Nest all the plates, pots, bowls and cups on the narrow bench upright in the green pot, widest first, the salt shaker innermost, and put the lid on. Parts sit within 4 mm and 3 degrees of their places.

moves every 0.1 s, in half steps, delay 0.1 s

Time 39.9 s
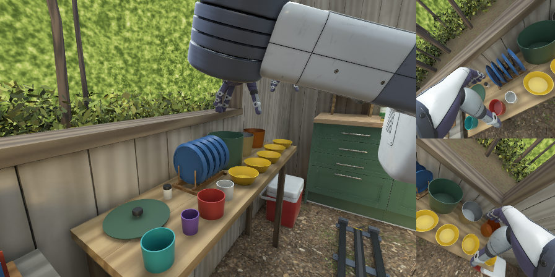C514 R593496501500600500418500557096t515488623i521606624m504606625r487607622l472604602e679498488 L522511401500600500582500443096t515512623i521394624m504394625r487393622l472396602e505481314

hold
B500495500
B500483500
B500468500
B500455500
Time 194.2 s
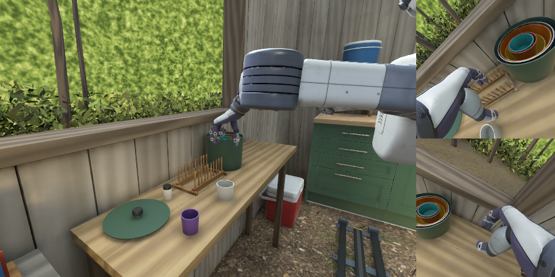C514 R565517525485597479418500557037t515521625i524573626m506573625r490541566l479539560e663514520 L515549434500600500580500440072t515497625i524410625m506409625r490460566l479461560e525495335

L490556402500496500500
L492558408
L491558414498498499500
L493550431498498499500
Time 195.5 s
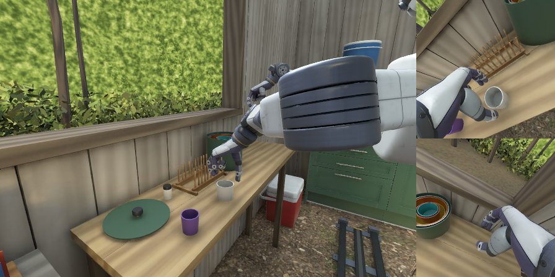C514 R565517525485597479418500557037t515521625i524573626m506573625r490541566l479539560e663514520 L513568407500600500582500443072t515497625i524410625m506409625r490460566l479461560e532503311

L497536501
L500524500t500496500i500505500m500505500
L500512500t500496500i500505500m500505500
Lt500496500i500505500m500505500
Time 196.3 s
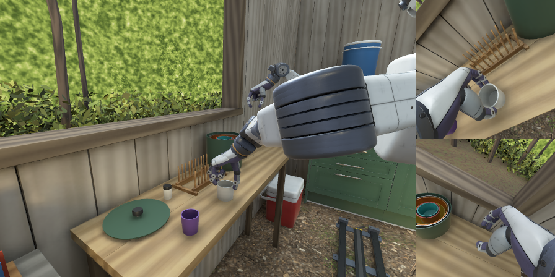C514 R565517525485597479418500557037t515521625i524573626m506573625r490541566l479539560e663514520 L513574408500600500582500443055t515490625i524420625m506420625r490460566l479461560e531505312

Lt500490499i500503499m500502499r500500498l500500498
L500494500t501484499i500507500m500504499r500500497
L500484500m500506499l501500497
L501460507500502500500t501485498i499509499m500508498r500500497
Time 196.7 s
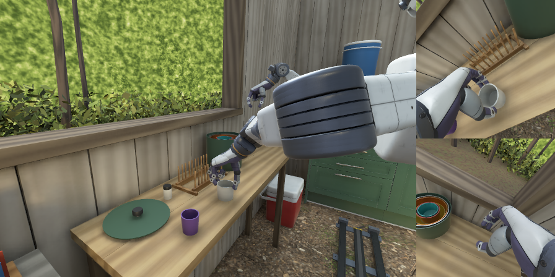C514 R565517525485597479418500557037t515521625i524573626m506573625r490541566l479539560e663514520 L513574407500600500582500443054t515488624i524420626m506420625r490460564l479461558e531505312

L502434522m500509498r500500497l501499497
L505418541i499509499r500500497e486466531
L508414563500502500500m500507499r500500497l500500498
L507418581498504499500t501484499r500500497l500500498
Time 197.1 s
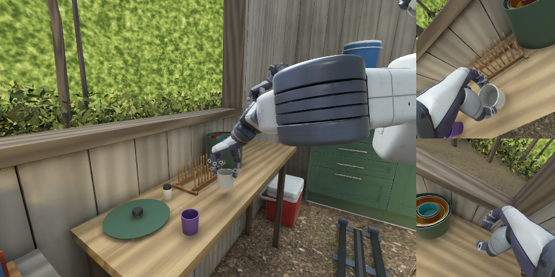C514 R565517525485597479418499557037t515521625i524573626m506573625r490541566l479539560e663514520 L514560413500600500582500442053t515489624i524421625m506421625r490460561l479460555e529499317

L507426590
L509432595500504500500r500499498l500499498
L510436598e489466598
L511438599499504502500e495462599
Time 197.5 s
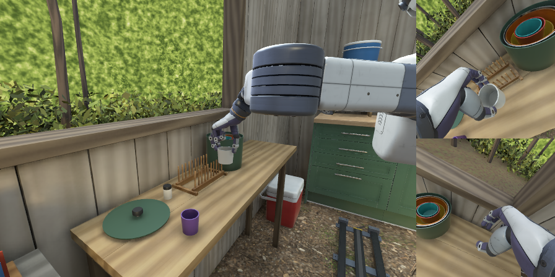C514 R565517525485597479418500557037t515521625i524573626m506573625r490541566l479539560e663514520 L515545432501600500580499440053t515489624i524421625m506421625r491459558l479459552e525493336

L510438600r499499499l500499499e501466600
L510444600502502501500e508472601
L509454602502502501500e513476595
L510468605502504501500r500499499
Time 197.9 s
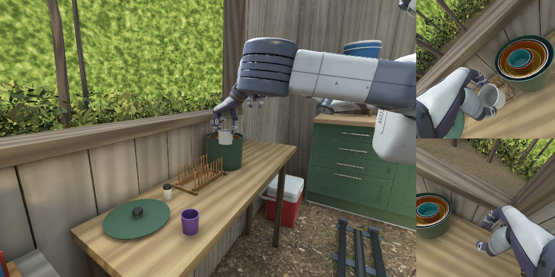C514 R565517525485597479418500557037t515521625i524573626m506573625r490541566l479539560e663514520 L517534452500600500579500438053t515489624i524421625m506421625r490458557l478458551e526486356

L512480606500504500500
L510494605500504500500
L510508605
L508516588502502501500
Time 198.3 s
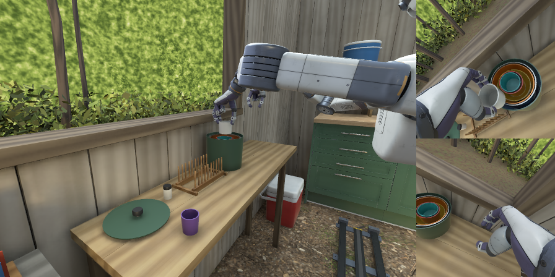C514 R565517525485597479418500557037t515521625i524573626m506573625r490541566l479539560e663514520 L518530474500600499577499436053t515489624i524421625m506421625r490458556l478458551e532486377

L506514562e527506557
L503508533e516500533
L500504513
hold
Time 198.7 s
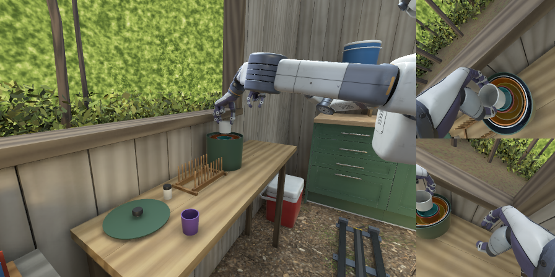C514 R565517525485597479418500557037t515521625i524573626m506573625r490541566l479539560e663514520 L520533485500600499577499436053t515489624i524421625m506421625r490458556l478458551e536487386

hold
hold
L500506500
L500514500
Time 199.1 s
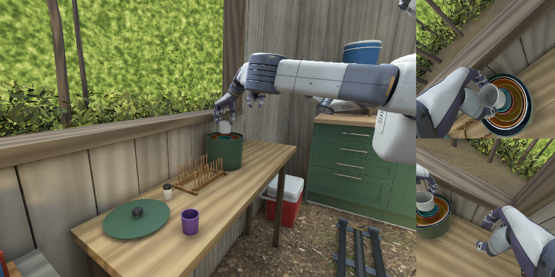C514 R565517525485597479418500557037t515521625i524573626m506573625r490541566l479539560e663514520 L519533485500600500577500436053t515489624i524421625m506421625r490458556l478458551e535488386

L499530502
L497544501
L497552501
L499554502
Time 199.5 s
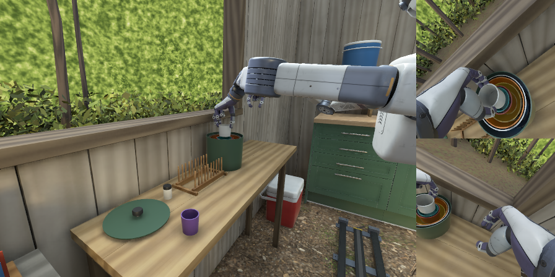C514 R565517525485597479418500557037t515521625i524573626m506573625r490541566l479539560e663514520 L519540485500600500577500436053t515489624i524421625m506421625r490458556l478458551e535492386

L500548500
L500538500t501488499i499507499m500506499
L500522500t500496500i500502500m500502500e500504500
L500512500t500501500i500499500m500499500
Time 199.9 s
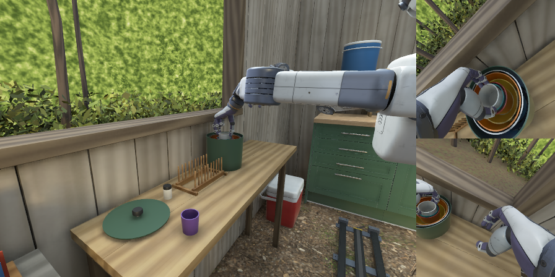C514 R565517525485597479418500557037t515521625i524573626m506573625r490541566l479539560e663514520 L519549486500600500577500436054t515489625i524420625m506421625r490458556l478458551e535496386

Lt500503500i500497500m500497500
L500498500t500505500i500495500m500495500
L500482500t500506500i500492500m500491500r500500503l501502502
L500466500t500503500i500494500r500501504l501503503
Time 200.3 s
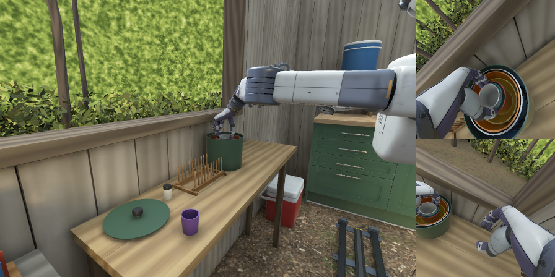C514 R565517525485597479418500557037t515521625i524573626m506573625r490541566l479539560e663514520 L519549486500600500577500436062t515493625i524416626m506417625r490458556l478458551e535495386

L500464500i500497500m500496500r500500505l500501504
L500474500t500499500m500499500r500501504l500501503
L500486500m500501500r500500503
Ll500500502
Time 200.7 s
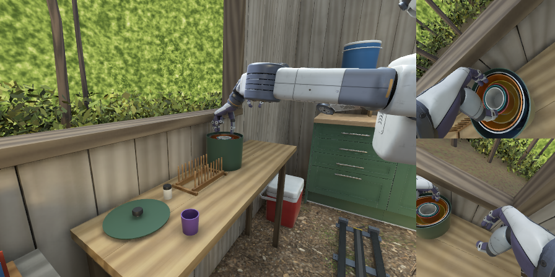C514 R565517525485597479418500557037t515521625i524573626m506573625r490541566l479539560e663514520 L519543486500600500577500436069t515495625i524412626m506411625r490459562l479461556e535493386

Lr500500502l500500502
hold
Lr500500502l501500502
L497498492t500498500m500501500r500501502
L493494478t500493500i499503500m500503500r500501500
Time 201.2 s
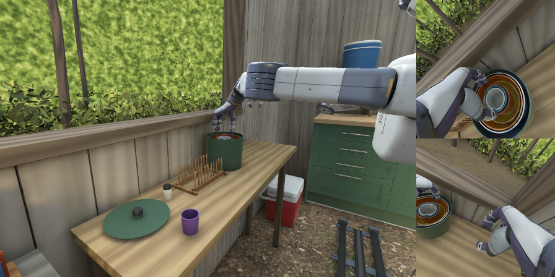C514 R565517525485597479418500557037t515521625i524573626m506573625r490541566l479539560e663514520 L519542485500600500577500436068t515494625i524412626m506412625r490459565l479461559e535493385

L485490451500498500500t500499500i499501500m500501500r500501501l500500501
L477488423500496500500t500494500i500504500m500504500r500500499l500500499e468486429
L471494401500494500500t500498500i500501500m500501500r500500501l500500501e464488406
L468502393500492500500t500492500i500503500m500504500r500500499l500500499e467492399
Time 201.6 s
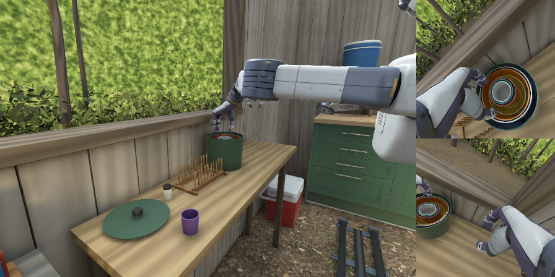C514 R565517526485597479418500557037t515521625i524573626m506573625r490541566l479539560e663514520 L516540474499600500578500437060t515489625i524415626m506415625r490460565l479461559e529490372

L467514390498492499500t500502500i500501500m500500499r500500501l500500501
L467522390498494499500m500499500
L468528388498494499500m500499500
L468528386501492498500e492514392
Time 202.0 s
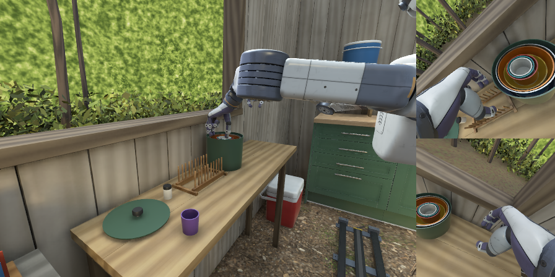C514 R565517526485597479418500557037t515521625i524573626m506573625r490541566l479539560e663514520 L509544449500600500581500442059t515490625i524416626m506415625r490460566l479461560e525493350

L467528387500492500500e500508394
L467528387498494499500
L467528390498494499500
L467528390500492500500
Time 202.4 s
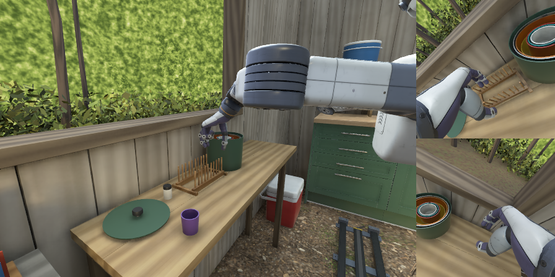C514 R565517525485597479418499557037t515521625i524573626m506573625r490541566l479539560e663515520 L503550426500600500584500446060t515490625i524416626m506416625r490460566l479461560e526495328

L467528390500492500500
L468528388498494499500e532510401
L467526390498494499500e537506409
L468528388500492500500e542504411
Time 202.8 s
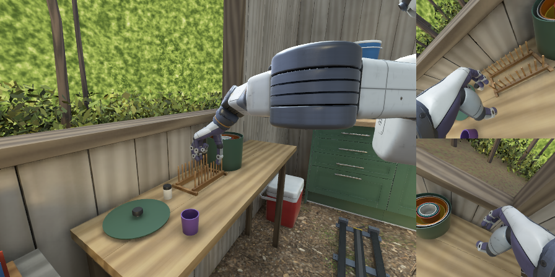C514 R565517525485597479418500557037t515521625i524573626m506573625r490541566l479539560e663514520 L497555405500600500586500450060t515490625i524416626m506416625r490460566l479461560e533498308

L467528390500492500500
L466528389500492500500
L469532391500494500500
L471532397500494500500
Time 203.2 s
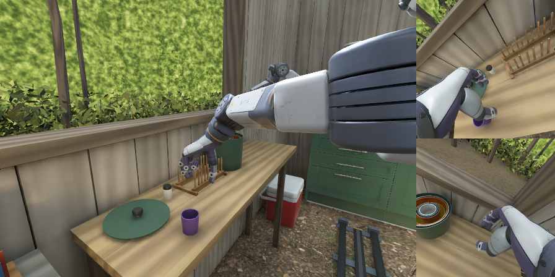C514 R565517525485597479418500557037t515521625i524573626m506573625r490541566l479539560e663514520 L491561383500600500589500454060t515490625i524416626m506416625r490460566l479461560e543500292

L474528412500494500500
L481520438
L489512465
hold
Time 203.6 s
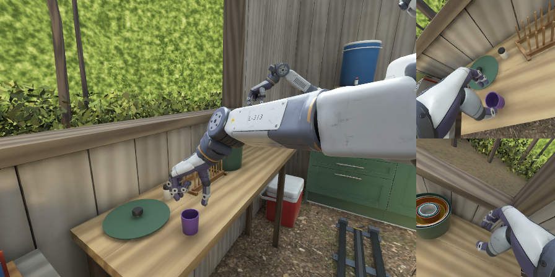C514 R565517525485597479418500557037t515521625i524573626m506573625r490541566l479539560e663514520 L486566366500600500590500457060t515490625i524416626m506416625r490460566l479461560e549501285

hold
hold
L500508500
L500518500
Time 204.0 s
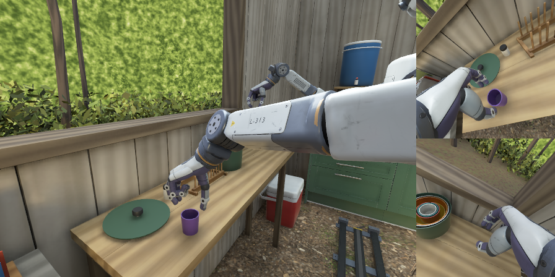C514 R565517525485597479418500557037t515521625i524573626m506573625r490541566l479539560e663514520 L486567366500600500590500457060t515490625i524416626m506416625r490460566l479461560e549501285

L499532502
L497540501t500496500i500504500m500505500
L499536502
L499524502t500495500i500505500m500505500
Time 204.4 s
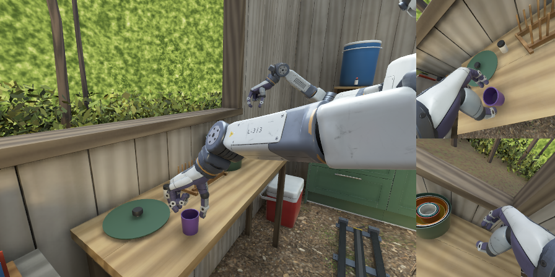C514 R565517525485597479418500557037t515521625i524573626m506573625r490541566l479539560e663514520 L486574366500600500590500457054t515488625i524419626m506419625r490460566l479461560e548502286

L500512500t500496500i500505500m500505500
Lt500496500i500505500m500505500
L500500500t500496500i500505500m500505500
Lt500496500i500506500m500505500
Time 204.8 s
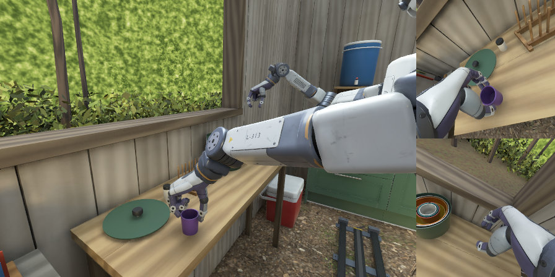C514 R565517525485597479418500557037t515521625i524573626m506573625r490541566l479539560e663514520 L486575366500600500590500457045t515484625i524424626m506425625r490460566l479461560e548502286

Lt500500499i500501500m500501500
Lt500494499i500502499m500502499r500500499l500500499
Lt501487498i499504499m500504499r500500497l501500497
L500494500t501484498i499507499m500506498
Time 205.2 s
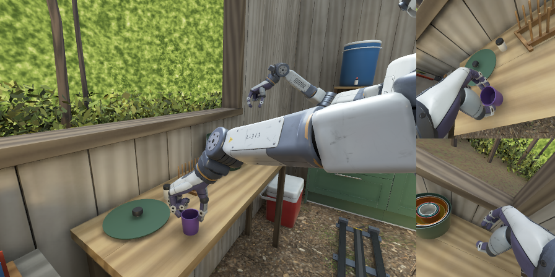C514 R565517525485597479418500557037t515521625i524573626m506573625r490541566l479539560e663514520 L486575366500600500590500457043t515483624i524426625m506426625r490460565l479461559e548502286

L500482500r500500497l501499497
L503464511t501485498i499508499m500508498r500500497l501500497
L510448532r500500497l500500498
L517442561500504500500r500500497l500500498
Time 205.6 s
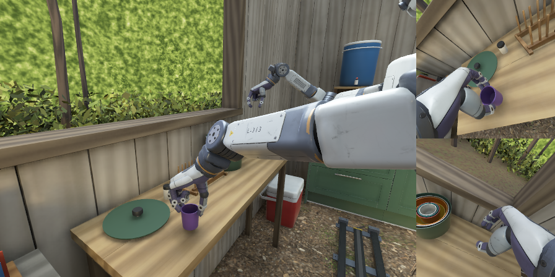C514 R565517525485597479418500557037t515521625i524573626m506573625r490541566l479539560e663514520 L487567370500600500590500457041t515482624i523426626m506426625r490460561l479461555e548501287

L524446587498506499500e462488543
L530452602498506499500r500499497l500499498e450486560
L533456610500506500500e452486570
L533458610500508500500e453484577
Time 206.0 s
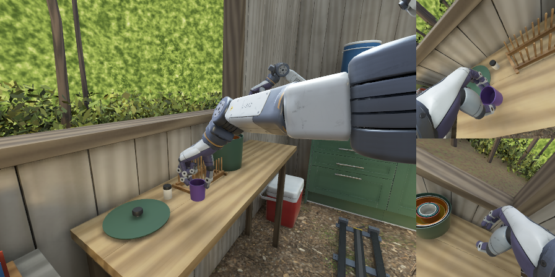C514 R565517525485597479418500557037t515521625i524573626m506573625r490541566l479539560e663514520 L493558391500600500588500453041t515482624i523426626m506426625r491459558l479460553e539499298

L534458608500508500500r499499498l500499499
L532458607500506500500
L534460608500506500500
L531460609500506500500
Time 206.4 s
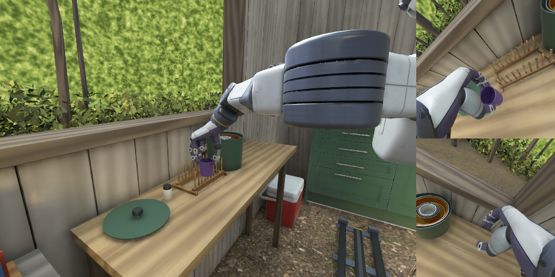C514 R565517525485597479418500557037t515521625i524573626m506573625r490541566l479539560e663514520 L499549413500600499586500449041t515482624i523426626m506426625r490458556l478459552e530496315

L533458610502508501500e475474595
L533458610500508500500
L532458607500506500500
L532460607500506500500
